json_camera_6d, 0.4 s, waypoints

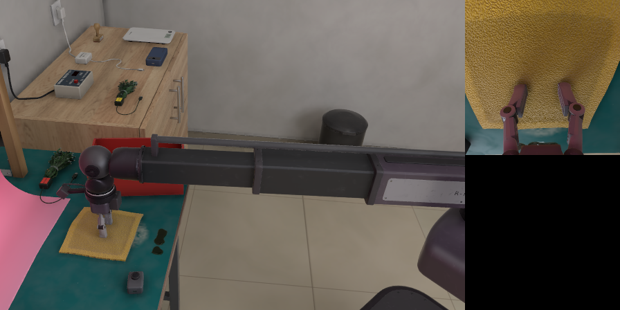R -310 176 1072, -6 82 56, 5 -56 83, 36. Camera 1531, 6 -82 -57
{"arm": {"position": [-0.310, 0.176, 1.072], "rotation": [-0.997, -0.074, 0.010, 0.050, -0.561, 0.826], "gripper": 0.036}}

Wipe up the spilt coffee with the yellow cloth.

{"arm": {"position": [-0.310, 0.176, 1.072], "rotation": [-0.997, -0.071, 0.012, 0.050, -0.561, 0.826], "gripper": 0.034}}
